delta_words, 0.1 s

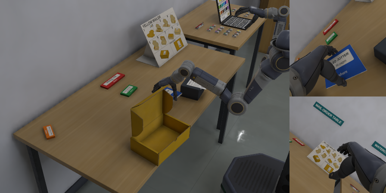R 595 713 1861, -68 71 17, -69 -70 18, 83, tips 15 -2 124, 21 96 126, 4 96 125, -12 97 122, -27 93 108. L 126 972 1435, 0 100 0, 81 0 -59, 96, tips 11 12 122, 23 -103 123, 4 -104 123, -13 -111 120, -30 -108 100. Base. Camera 1040, 0 57 82, 100 -1 0

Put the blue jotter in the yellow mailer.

R open 1t500500500i500500500m500500500r500500500l499504498 L right 12 up 15 near 12 cw 1 close 10t499491502i499508501m500508500r500499500l500500500 B500500500
